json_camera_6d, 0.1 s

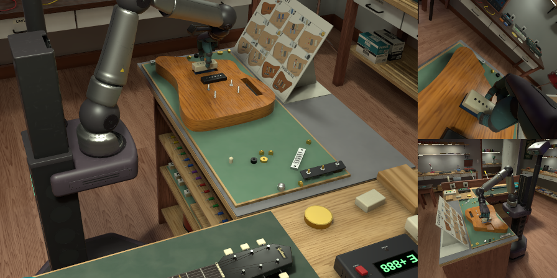R -13 -272 1905, -2 82 58, -41 -53 74, 17, tips 15 25 124, 15 69 125, 6 45 63, -10 42 56, -22 42 51. Base. Camera 1831, 2 -81 -58
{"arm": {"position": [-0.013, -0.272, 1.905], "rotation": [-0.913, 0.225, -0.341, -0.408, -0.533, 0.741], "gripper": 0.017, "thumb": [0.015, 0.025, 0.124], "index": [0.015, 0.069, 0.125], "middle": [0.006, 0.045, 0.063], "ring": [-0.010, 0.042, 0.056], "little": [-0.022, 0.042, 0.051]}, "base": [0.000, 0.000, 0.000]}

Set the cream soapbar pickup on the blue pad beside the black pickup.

{"arm": {"position": [-0.012, -0.271, 1.904], "rotation": [-0.913, 0.221, -0.344, -0.408, -0.542, 0.734], "gripper": 0.001, "thumb": [0.015, 0.042, 0.119], "index": [0.017, 0.052, 0.120], "middle": [0.006, 0.045, 0.063], "ring": [-0.010, 0.043, 0.055], "little": [-0.021, 0.041, 0.052]}, "base": [0.000, 0.000, 0.000]}
